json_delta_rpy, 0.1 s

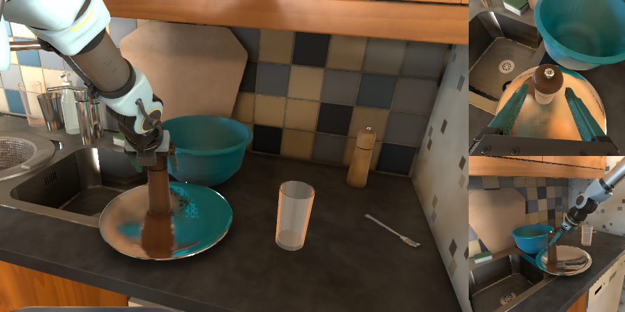R 573 -474 131, 55 -29 -78, -45 -89 1, 68. Camera -104 -271 504, 77 -46 -44, -49 -87 5

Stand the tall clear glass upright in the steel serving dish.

{"arm": {"position": {"x": -20.2, "y": -0.1, "z": 12.7}, "rotation": {"roll": 0.0, "pitch": 0.0, "yaw": -0.5}}}
